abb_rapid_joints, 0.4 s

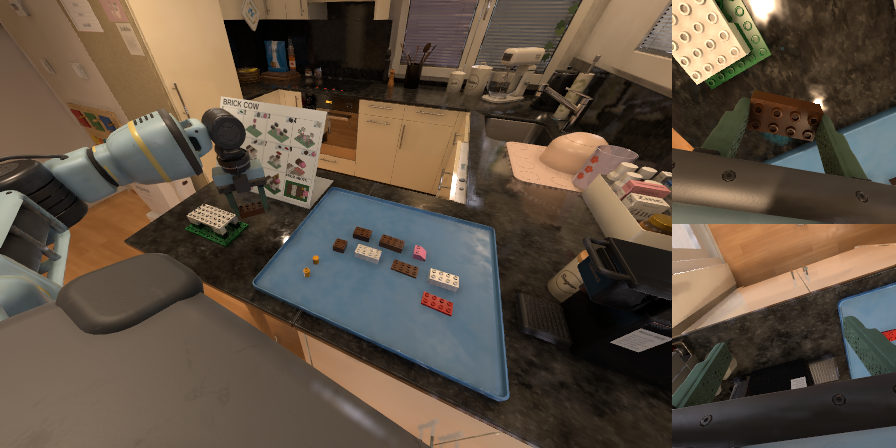R joints 4 118 45 135 128 -89 59, 289 -286 1168, 0 0 -100, 0 100 0, 110. L joints 97 76 -73 99 88 -95 -105, 449 477 1004, 1 -1 -100, 80 -60 1, 62. Torso joints 462. Base. Head 30 43. Camera 150 41 1385, 64 36 -68, 49 -87 0
T_ROB_R: MoveAbsJ [4.4,117.7,44.9,134.6,127.9,-88.9,58.8], vmax, fine, tool0;
T_ROB_R: g_MoveTo 110.0;
T_ROB_L: MoveAbsJ [96.6,75.6,-72.7,98.5,88.0,-94.7,-104.6], vmax, fine, tool0;
T_ROB_L: g_MoveTo 62.3;
Set_torso [462.4];
Set_base [0.0,0.0,0.0];
Set_head [29.7,43.0];

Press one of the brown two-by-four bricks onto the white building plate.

T_ROB_R: MoveAbsJ [4.4,117.8,44.9,134.6,127.9,-88.9,58.8], vmax, fine, tool0;
T_ROB_L: MoveAbsJ [94.6,84.3,-69.9,88.6,89.2,-94.8,-94.0], vmax, fine, tool0;
T_ROB_L: g_MoveTo 52.6;
Set_base [-0.1,0.1,0.0];
